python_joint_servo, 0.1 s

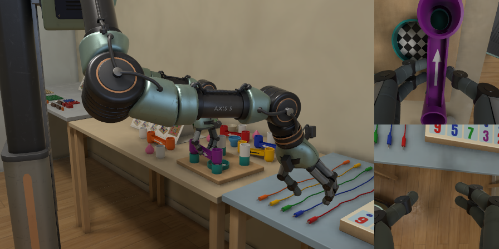R joints -7 37 93 39 -57 62, 491 -428 198, 46 5 -88, 44 -88 18, 55, tips 0 -37 145, 12 35 147, -12 36 146. L joints 15 -2 64 -2 -78 18, 489 216 88, 1 0 -100, -96 -30 -1, 22, tips 0 20 145, 12 -20 146, -12 -20 146. Torso joints 886. Base. Camera -12 -1076 566, 30 92 -26, 95 -32 -1
right.servo_j([-0.125, 0.645, 1.618, 0.689, -0.997, 1.083])
right.gripper.move(0.055)
right.move_thumb(0.000, -0.037, 0.145)
right.move_index(0.012, 0.035, 0.147)
right.move_middle(-0.012, 0.036, 0.146)
left.servo_j([0.260, -0.043, 1.113, -0.041, -1.364, 0.319])
left.gripper.move(0.022)
left.move_thumb(0.000, 0.020, 0.145)
left.move_index(0.012, -0.020, 0.146)
left.move_middle(-0.012, -0.020, 0.146)
torso.move(0.886)
base.move(0.000, 0.000, 0.000)

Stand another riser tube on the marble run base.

right.servo_j([-0.128, 0.647, 1.622, 0.690, -0.996, 1.085])
right.move_thumb(0.000, -0.036, 0.145)
right.move_index(0.012, 0.036, 0.147)
right.move_middle(-0.012, 0.036, 0.147)
left.servo_j([0.268, -0.040, 1.072, -0.040, -1.331, 0.320])
left.gripper.move(0.007)
left.move_thumb(0.000, 0.010, 0.141)
left.move_index(0.012, -0.012, 0.143)
left.move_middle(-0.012, -0.011, 0.144)
